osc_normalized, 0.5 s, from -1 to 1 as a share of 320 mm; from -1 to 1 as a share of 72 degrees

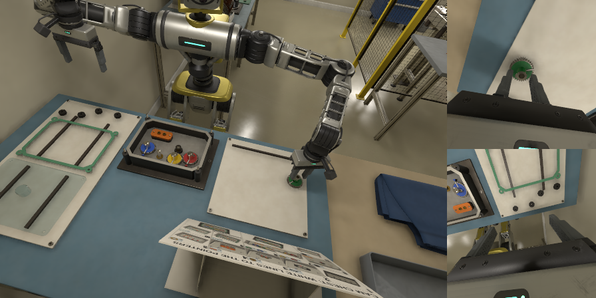R 282 -319 258, 0 -5 -100, -5 -100 5, 110. L 395 455 45, 0 0 -100, 28 -96 0, 35. Base. Camera 873 196 692, -63 -3 -77, -17 98 11

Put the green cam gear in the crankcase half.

[0.000, 0.000, 0.000, 0.000, 0.000, 0.000, -1.00, 0.000, -0.001, -0.017, 0.000, 0.000, 0.000, 0.36, 0.000, 0.000, 0.000]
